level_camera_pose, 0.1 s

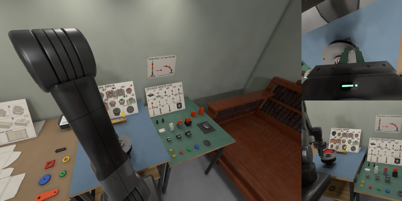R -231 620 374, 0 100 0, -100 0 -8, 22. Base. Camera 740, 0 58 81, 100 0 0
R442655344500600500400500492022 B500500500

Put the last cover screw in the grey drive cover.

R442653344
